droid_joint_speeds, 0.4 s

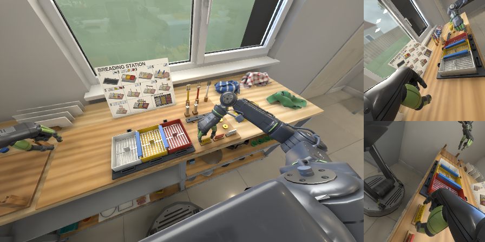R joints 29 56 -31 100 98 -88 -59, 373 -264 849, -15 -1 -99, 0 100 -1, 31, tips 15 15 124, 15 79 126, 6 44 75, -10 40 66, -21 39 60. L joints 107 78 -114 94 136 -47 -60, 482 336 979, 14 -21 -97, -56 79 -26, 9, tips 15 -30 125, 16 -64 125, 6 -43 74, -10 -40 66, -21 -39 60. Torso joints 406. Base. Camera 95 -27 1372, 62 -23 -75, -35 -94 0

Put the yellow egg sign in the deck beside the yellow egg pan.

[0.19, 0.02, 0.06, 0.17, 0.13, -0.15, 0.26, 0.86, 0.002, 0.042, -0.007, 0.004, -0.040, -0.008, 0.000, 0.000, -0.012, 0.000, 0.000, -0.012, 0.002, 0.001, -0.012, 0.00, 0.00, 0.00, 0.00, 0.00, 0.00, 0.00, 0.91, 0.000, 0.000, 0.000, 0.000, 0.000, 0.000, 0.000, 0.000, 0.000, 0.000, 0.000, 0.000, 0.000, 0.000, 0.000, 0.000, 0.000, 0.000, 0.000]
